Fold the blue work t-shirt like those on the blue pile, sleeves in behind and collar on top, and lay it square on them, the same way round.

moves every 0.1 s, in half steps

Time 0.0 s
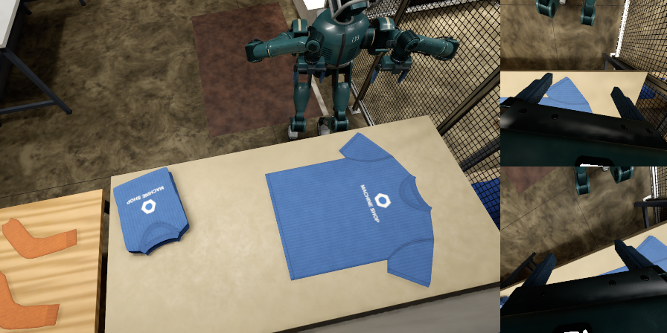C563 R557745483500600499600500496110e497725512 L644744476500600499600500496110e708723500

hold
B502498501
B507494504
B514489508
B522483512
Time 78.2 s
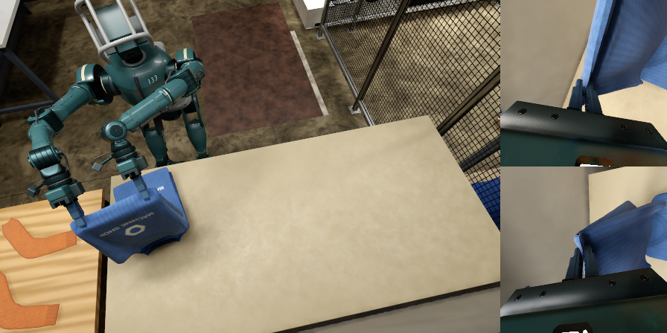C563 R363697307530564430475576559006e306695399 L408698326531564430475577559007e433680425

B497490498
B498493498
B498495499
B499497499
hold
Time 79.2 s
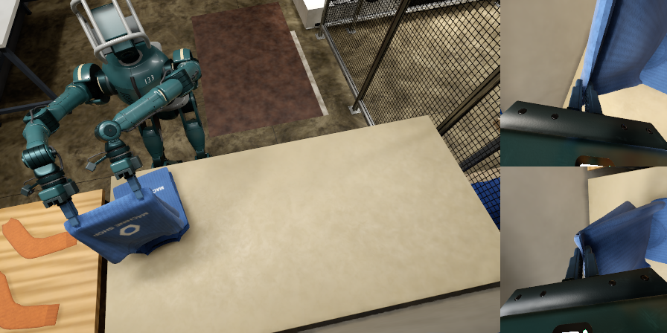C563 R359697307529564429475576559006e302695400 L404698326530564430475577559007e429680425

hold
hold
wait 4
R503504498 L501504497
R506508494499498498500 L504510495
R508516490 L508518490
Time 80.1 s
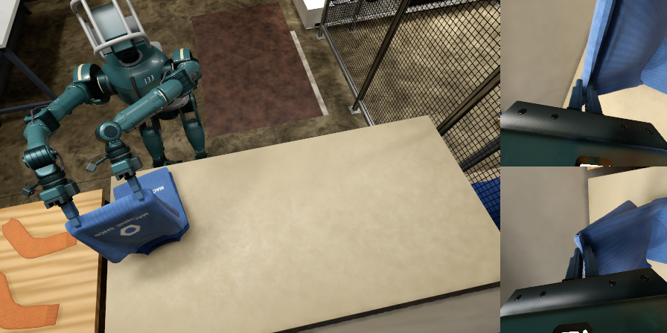C563 R360698307530564429475577559006e302695400 L404699326530564430475577559007e429680425

R510520486496498498500 L510522486497500499500
R514528481 L512526482496498498500
R516532480496500498500 L514530481496498498500
R517534479496500498500 L514536481496500498500
R516538480496498498500 L515538483494500499500
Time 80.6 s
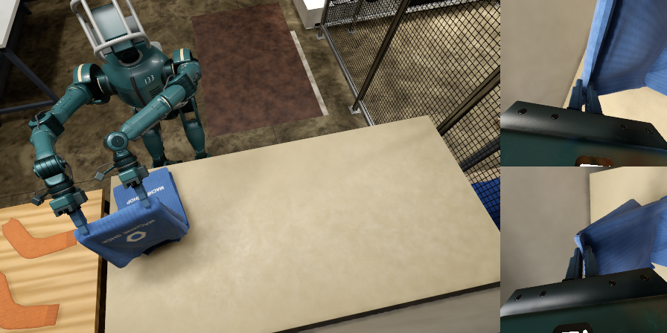C563 R363706302532562428475579557006e305700398 L408707321532562428475579557007e431684423

R512540482 L515542486
R508544487497500499500 L510544489
R503544498 L502544499
R497544509 L497542509
R490540521 L491538520
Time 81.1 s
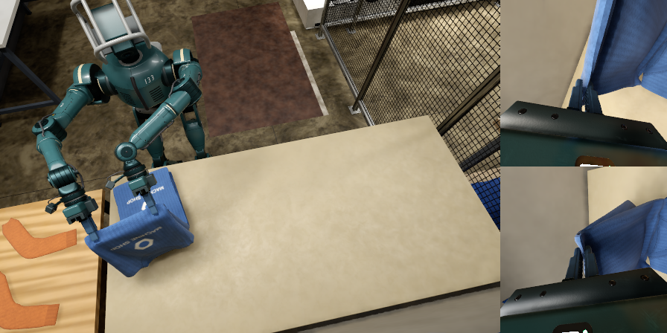C563 R365717300532560427475580555006e302706396 L409718320532561427475579556007e435687422

R487536528503500501500 L488532529502498499500
R486530533 L486528533
R484526537503500501500 L485526536503500501500
R484526537503500501500 L484526537
R484524537503500501500 L484524537503500501500
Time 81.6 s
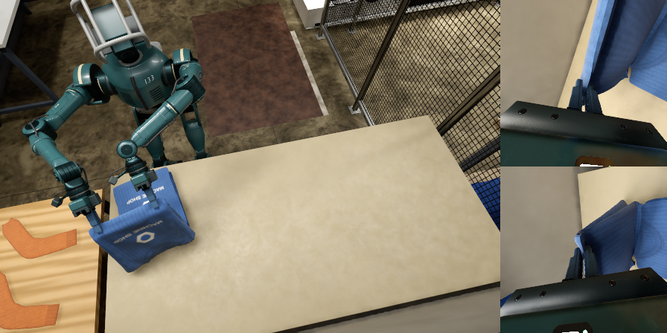C563 R361725308532562428475579556006e290709398 L406726328532562428475579557007e438686423

R484526537503500501500 L484524537503500501500
R484524537503500501500 L484522537504500502500
R484524537504500502500 L485522539
R484524537504500502500 L484524537503500501500
R484524537 L484524537503500501500
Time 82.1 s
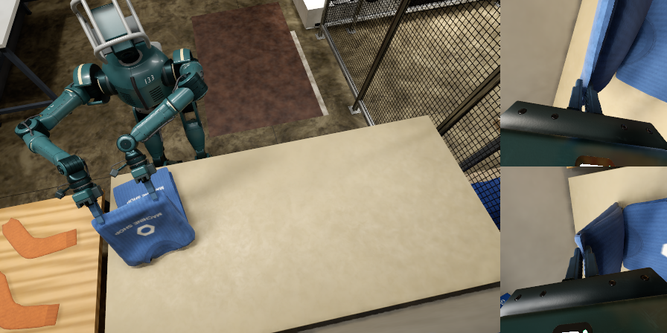C563 R357732318531564429474577558006e280711401 L401733338531564430474577558007e441684425

R482524538504500499500 L484524537e499490506
R482524538 L483522540503500501500
R484522537503500501500 L483522540504500502500
R484524537504500502500e472498516 L484524537504500502500
R485524539e474502515 L485524536
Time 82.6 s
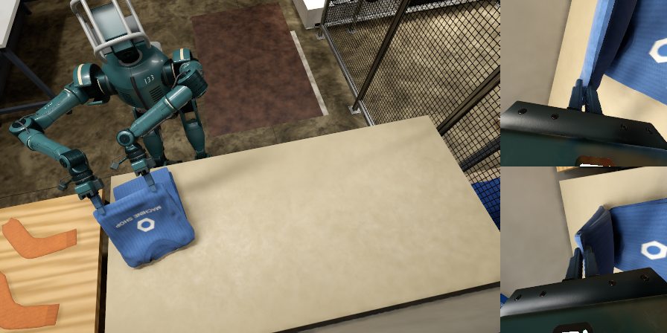C563 R352738328530566431473575560006e272712404 L397739348530566431473575560007e441683426

R484520537503500501500e474506515 L484522537503500501500
R486520533503500501500e477508513 L484520534504500499500
R488518529503500501500e483502511 L486518530
R489516524503500501500 L489514524503500501500
R490510518503500501500 L492510517
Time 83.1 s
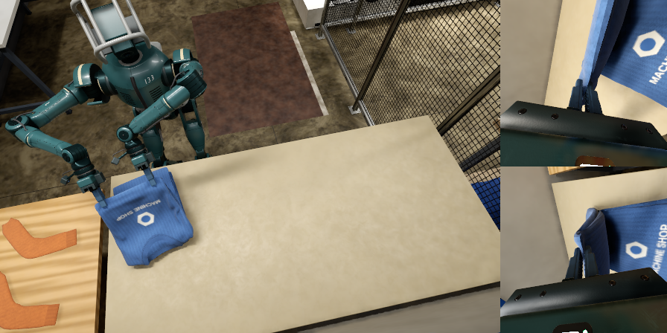C563 R349743336530567432473574562006e266714408 L393744356530568433473574562007e440682426

R493508512 L493508512
R497504507 L497506507
L499502503
hold
hold
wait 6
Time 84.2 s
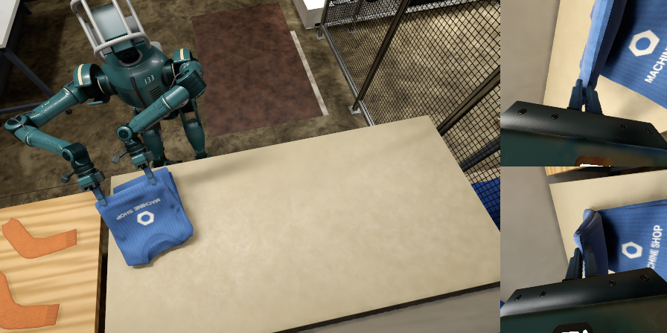C563 R348744338530568433472573562006e264714409 L392745358530568433473573562007e440682426

R499504506 L498502504501500502500
R497510509 L497508509
R493514514503500501500 L493514514
R492516517 L492518517
R491522523 L489522524
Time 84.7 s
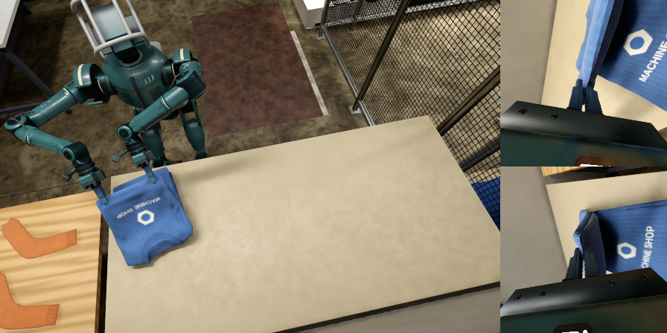C563 R346747341530569434472572563006e263715410 L391749361529569433472573563007e439683425

R487526528 L489526527503500501500
R485530531503500501500 L486530530
R485534536 L484532534
R485536536 L485534536503500501500
R484536537503500501500 L485536536
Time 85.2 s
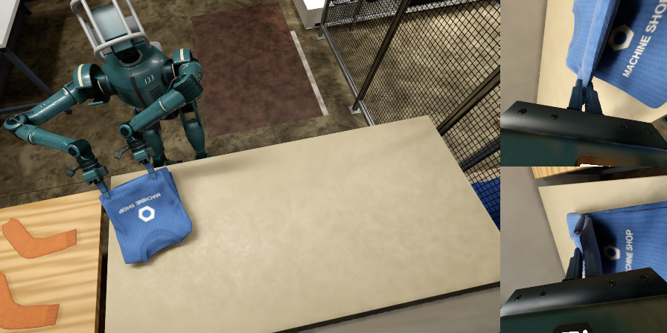C563 R342756350529570435472572564006e257719414 L387757370529570435471571564007e436685423

R485536536 L484536534
R484536534 L484536534
R484536534501500502500e483508518 L484536534503500501500e478508493
R484536534 L484538534e477508491
R486536533503502501500 L486538533
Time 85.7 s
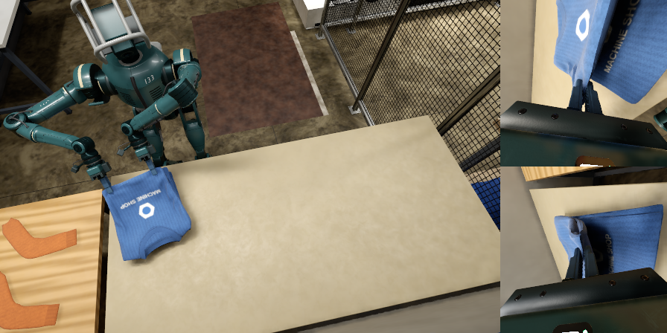C563 R338766359529571435471571565006e252722419 L383767379528571436471570565007e431687421

R486540533 L486538533
R485540531503500501500 L485540531503500501500
R486540533 L485540531
R486540530 L486538530
R486540530 L486540530
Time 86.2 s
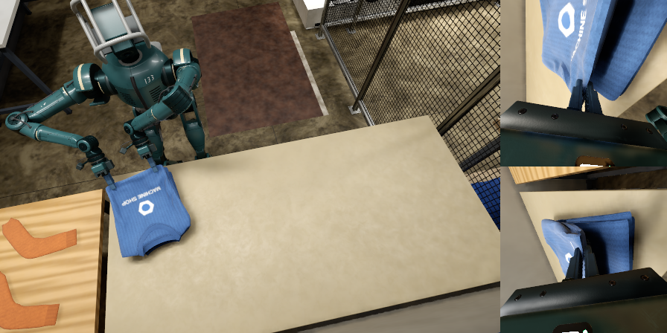C563 R334776367528572436471570566006e248727423 L379777387528572436471570566007e425693418

R487538528 L489538527
R489536524 L489534524
R491530520503500501500 L491530520501500502500
R494524516 L494524516
R496518512 L496518512
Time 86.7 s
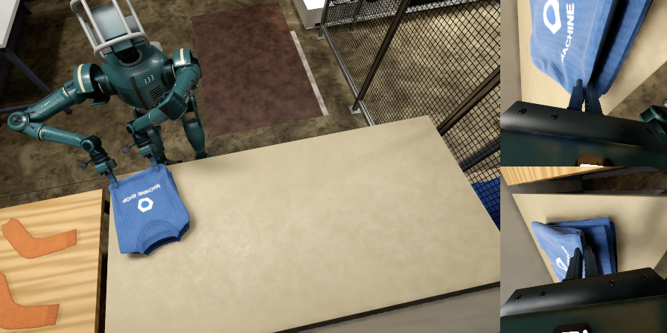C563 R332785373528572437471569566006e246730427 L377785392528572437470569566007e419699415

R497514509 L495514508
L498508504
R499502503
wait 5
L498500501
hold
hold
hold
R497504502498502501500 L499504503
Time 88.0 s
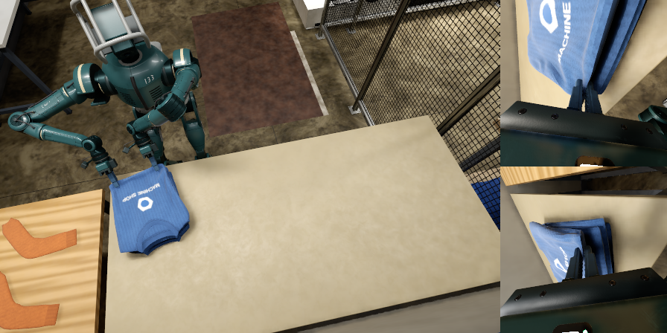C563 R332786373528572437471569566006e245731428 L376787393528572437470569566007e418700415

R496506505497502499500 L501508504499502498500
R497508507 L499508506
R499508506500500500508 L498506504500500500507
R498506504 L499506503
R499504503500500500511 L499504503502500499513
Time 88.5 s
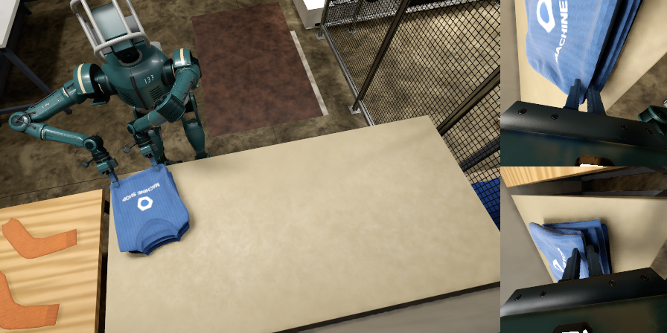C563 R331788375528572436471570566014e245732428 L376789394528572436471569566014e417701415

hold
hold
hold
R500500500500500500504 L500500500498500501504
R498498501 L500498500
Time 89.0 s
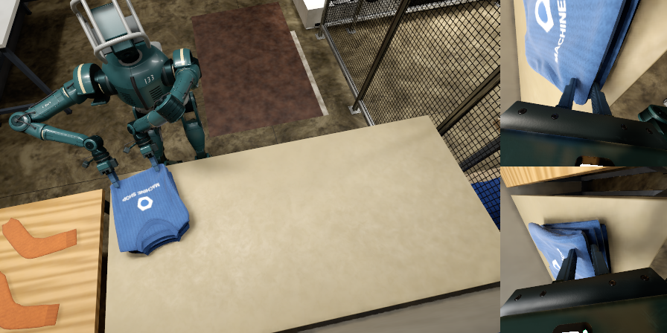C563 R331788375528572436471570566028e245732428 L376789394528572436471569566028e416701415

R498496504e498492501 L499496503500500500500
R497492507503500501500 L497492507503500501500
R497488509504500502500 L495488510
R494484513504500502500 L494484513504500502500
R492482517504500502500 L494482516506500501500
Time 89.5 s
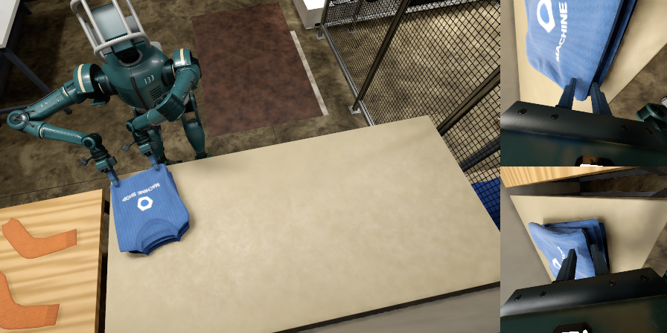C563 R330785377527573437471568567028e244730429 L375786396527573438471568567028e417700415

R492480517507500503500 L492480517507500503500
R494476516509500503504 L492478517508500505504e509480506
R493472514510500505500 L493472514510500505500
R493468512510500505506 L494468513512500504506
R497464507513500506500 L497464509513500506500
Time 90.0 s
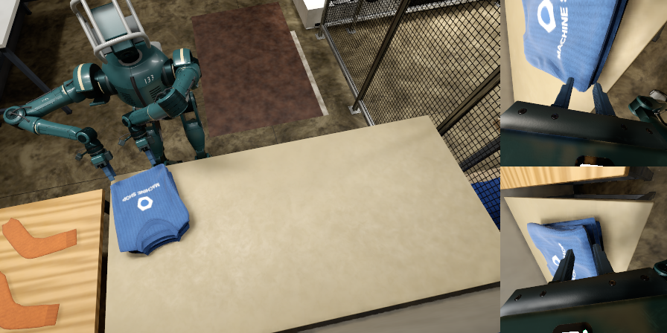C563 R328779381524579443468562572037e243726431 L373780401525579444468561572038e421695417

R499464503513500506500 L498464504513500506500
R500476500 L500476500
L500490500
hold
R500500500
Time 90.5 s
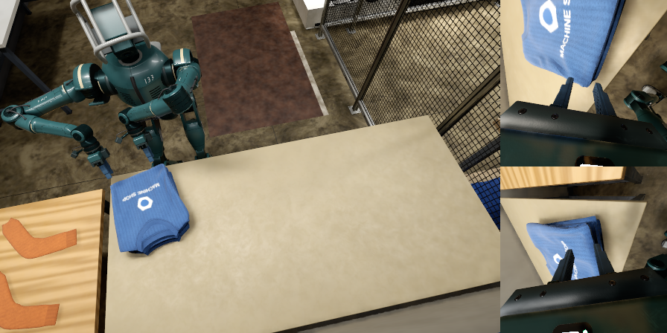C563 R328774382522583448467556576037e243724430 L373774401523583449467556576038e425693418

hold
hold
R501490497503500501512 L501492497501500502512
R501480494506500501527 L502482496504500502527
R503468493506500501500 L503470493504500502500
R505458492504500502527 L505460492506500501530
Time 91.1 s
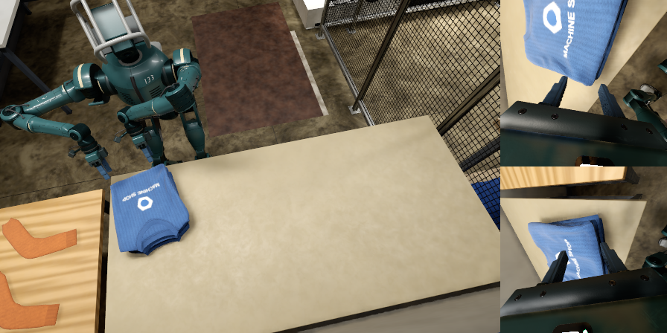C563 R328769381522584451466554577066e244723429 L373770400521584450466554577063e428691418

R505448490507500503500e513472484 L505448490507500503500
R506440484507500503524e517466482 L506440487507500503527
R509436480507500503500 L509436480507500503500
R511436476508500505522 L511436476507500503524
R514440470508500505500 L515440471507500503500
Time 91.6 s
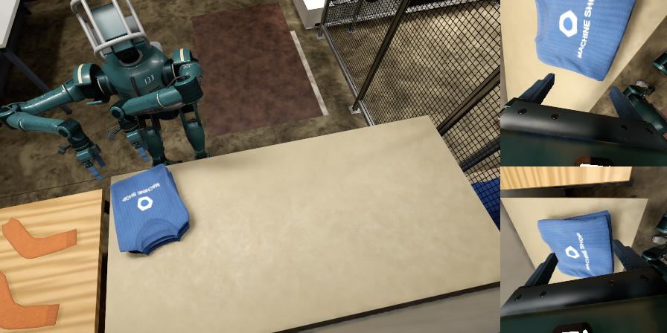C563 R331752376519588457465547581108e249715424 L375754396519588456465548580108e437686423

R516442466507500503500 L516442466507500503500
R516444463506500501500 L516444463507500503500
R516446459507500503500 L517446460507500503500
R518450455 L519450459507500503500
R521452455504502502500 L521452455506500501500
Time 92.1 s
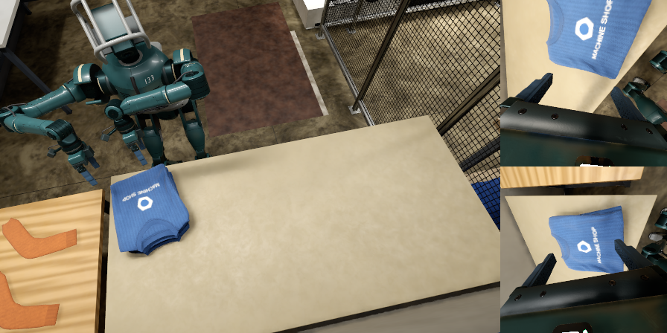C563 R335738366517591462463542583110e258708415 L380739385517591462464542583110e443684426

R519452456504502502500 L521452455504500502500
R519452456505500504500 L519452456504500502500
R515460461504500502500 L516460463504500502500
R514466467503500501500 L513468468504500502500e495492503
R509476477503500501500 L509476477503500501500
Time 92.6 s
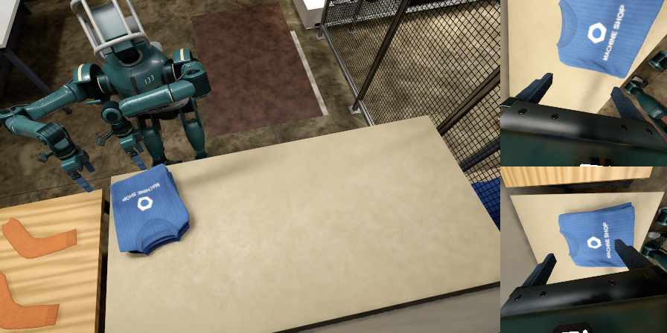C563 R340727356516593466463538585110e268702409 L385729375515593465463538585110e444683427

R506484484 L506482484
R503492491
L501496497500500500500
hold
R500500500 L500500500
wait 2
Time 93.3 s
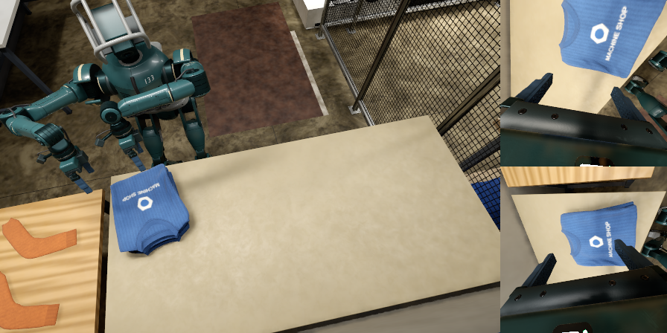C563 R340726354515593466463537585110e271701408 L385727374515593466463537585110e444683427

hold
R499502498
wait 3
B504499500
B516497500
R501500497 B532495500
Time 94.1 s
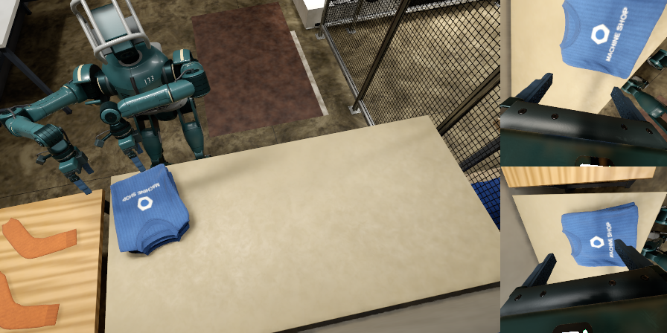C563 R340725352515593466463538585110e271701405 L385726372515593465463538585110e444683424

B545493500
R501504494 B552491500
B551491500
B543493500
B529496500
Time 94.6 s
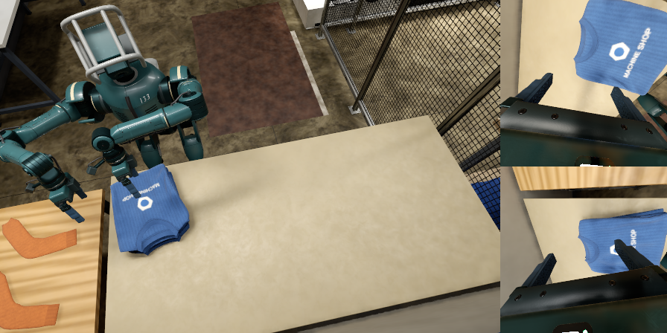C563 R340726326515593466463537585110e271701380 L385727346515593466463537585110e443683399

hold
hold
hold
hold
hold
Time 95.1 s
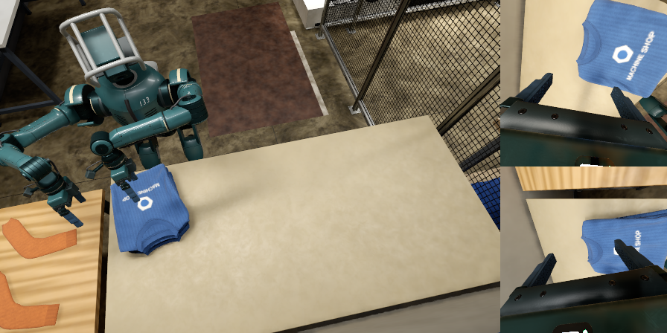C563 R340726324515593466463537585110e271701378 L385727344515593466463537585110e443683397

hold
hold
R500506500500500500492 L500506500500500500492
R500514500500500500484 L502514499500500500484
R499522498 L503522501
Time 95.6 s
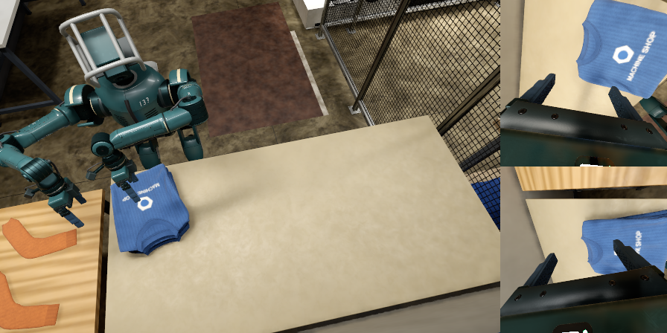C563 R340727324515593466463537585101e270702377 L385728343515593466463537585096e444683396

R499526498503500501485 L507526503503500501490
R499534496 L513534501
R499540491504500502492 L520540501504500502492
R495548489507500503500 L530546502507500503500
R495552484509500503492 L541552504510500505492
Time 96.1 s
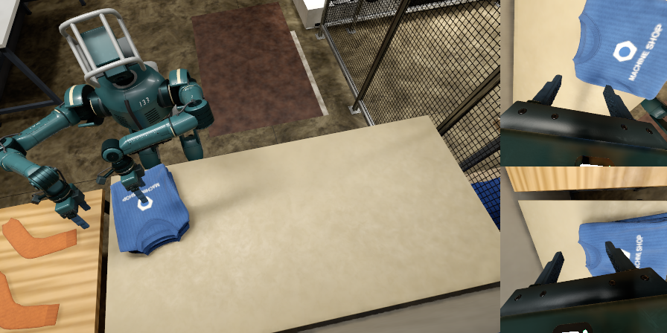C563 R340737322514594469462534586078e270706376 L389738344514594469463534586078e449688395

R494556480510500505500 L548556504512500507500
R493556478512500507495 L554558506513500506495
R493556478514500507500 L558556508515500505500
R492556477516500506500 L559554507513500506500
R492556477514500507500 L558556505514500507500
